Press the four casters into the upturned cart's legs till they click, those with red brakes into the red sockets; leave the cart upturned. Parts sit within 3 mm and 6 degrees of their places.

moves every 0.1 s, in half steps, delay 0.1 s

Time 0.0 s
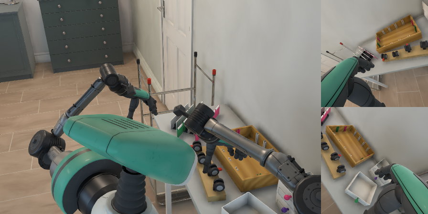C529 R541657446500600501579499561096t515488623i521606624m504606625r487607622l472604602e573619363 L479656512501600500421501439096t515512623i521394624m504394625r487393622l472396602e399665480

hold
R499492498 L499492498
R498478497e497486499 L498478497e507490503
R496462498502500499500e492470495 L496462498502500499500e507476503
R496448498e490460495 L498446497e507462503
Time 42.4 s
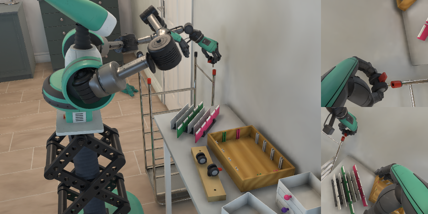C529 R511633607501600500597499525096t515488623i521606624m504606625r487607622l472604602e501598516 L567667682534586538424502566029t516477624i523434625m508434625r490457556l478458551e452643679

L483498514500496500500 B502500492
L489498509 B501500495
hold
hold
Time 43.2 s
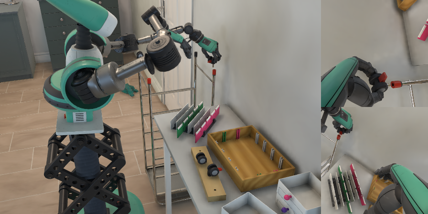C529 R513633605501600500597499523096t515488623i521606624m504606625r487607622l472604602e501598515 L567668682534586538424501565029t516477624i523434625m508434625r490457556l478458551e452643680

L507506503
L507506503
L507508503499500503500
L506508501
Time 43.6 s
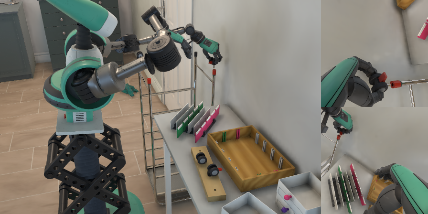C529 R513633605501600500597499523096t515488623i521606624m504606625r487607622l472604602e501598515 L569670683533587538424500565029t516477624i523434625m508434625r490457556l478458551e454643678

L503508501
L500510500
L500510500
L500508500
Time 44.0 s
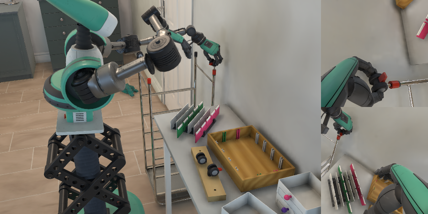C529 R513633605501600500597499523096t515488623i521606624m504606625r487607622l472604602e501598515 L569672683532587538424500565029t516477624i523434625m508434625r490457556l478458551e455644678

L497508499
L497508499
hold
L500500500
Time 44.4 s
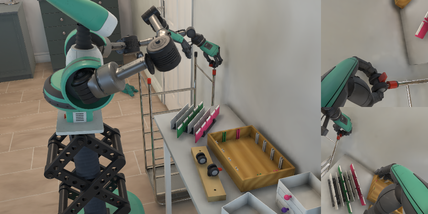C529 R513633605501600500597499523096t515488623i521606624m504606625r487607622l472604602e501598515 L569674683532587538424500565029t516477624i523434625m508434625r490457556l478458551e455644678

hold
Lt506455479i497524491m497523489
L499502498
L499508498
L500514500m502520491
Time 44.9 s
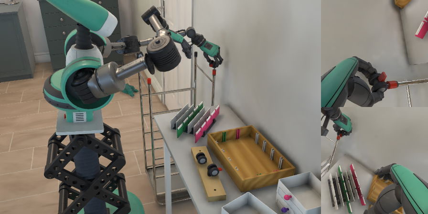C529 R513633605501600500597499523096t515488623i521606624m504606625r487607622l472604602e501598515 L569674683532587538424500565029t517478624i523433626m503435625r490457556l478458551e455645678

L500518500
L500518500
L498516501t503455480m499521490
L497524502
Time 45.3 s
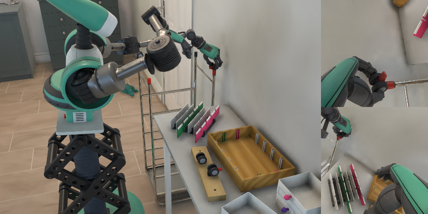C529 R512633604501600500597499523096t515488623i521606624m504606625r487607622l472604602e501598515 L569677683533587538424500565029t517477624i523433626m507434625r490457556l478458551e454646677

L498530504
L498536504
L498540504
L496542505
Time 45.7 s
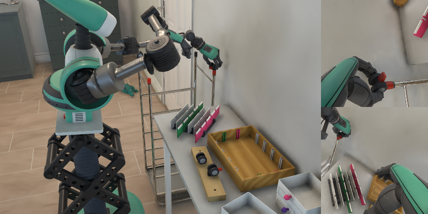C529 R512633604501600501597499523096t515488623i521606624m504606625r487607622l472604602e501598515 L569678682534586538424501565029t515477624i523433626m507434625r490457556l478458551e454647678

hold
L499540506499502506500
hold
hold
L499532506
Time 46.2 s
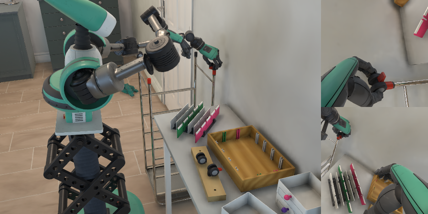C529 R512633604501600501597499523096t515488623i521606624m504606625r487607622l472604602e501598515 L569678682535586538424502565029t515477624i523433626m506434625r490457556l478458551e453647678

L500522504
L502512503
L501502502
L501498502
